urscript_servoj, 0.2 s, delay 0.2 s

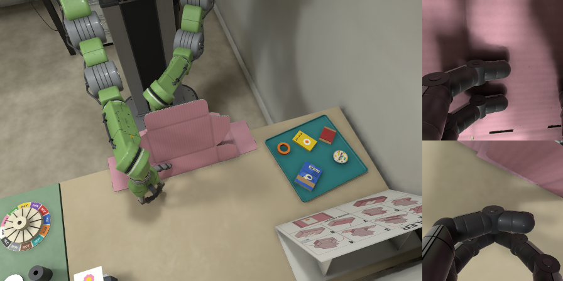R joints -6 33 27 41 137 126 24, 637 -135 817, 0 2 -100, -46 89 2, 66, tips 18 22 112, 18 104 127, -18 7 144, -18 -4 144. L joints -33 -3 38 76 128 130 -15, 466 -27 782, 14 0 -99, 99 1 14, 56, tips 18 80 144, 18 7 134, -18 8 134, -18 80 144. Torso joints 656. Base. Camera 1039 -63 1826, -46 15 -88, 30 95 1
servoj([-0.1043, 0.5706, 0.4707, 0.7193, 2.3855, 2.1981, 0.4229]) # right
rq_move(121) # right
set_thumb([0.018, 0.022, 0.112]) # right
set_index([0.018, 0.104, 0.127]) # right
set_middle([-0.018, 0.007, 0.144]) # right
set_ring([-0.018, -0.004, 0.144]) # right
servoj([-0.5697, -0.0556, 0.6689, 1.3181, 2.2391, 2.2765, -0.2665]) # left
rq_move(141) # left
set_thumb([0.018, 0.080, 0.144]) # left
set_index([0.018, 0.007, 0.134]) # left
set_middle([-0.018, 0.008, 0.134]) # left
set_ring([-0.018, 0.080, 0.144]) # left
set_torso([0.656])
set_base([0.000, 0.000, 0.0000])

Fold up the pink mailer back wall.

servoj([-0.0268, 0.5839, 0.4125, 0.7975, 2.4327, 2.0322, 0.6210]) # right
set_index([0.018, 0.103, 0.128]) # right
set_middle([-0.018, -0.004, 0.139]) # right
set_ring([-0.018, 0.009, 0.137]) # right
servoj([-0.5674, -0.0477, 0.6569, 1.3023, 2.2476, 2.2723, -0.2674]) # left
rq_move(132) # left
set_thumb([0.020, 0.076, 0.145]) # left
set_index([0.018, -0.002, 0.140]) # left
set_middle([-0.018, -0.005, 0.141]) # left
set_ring([-0.018, 0.075, 0.146]) # left
set_base([0.000, 0.000, -0.0004])
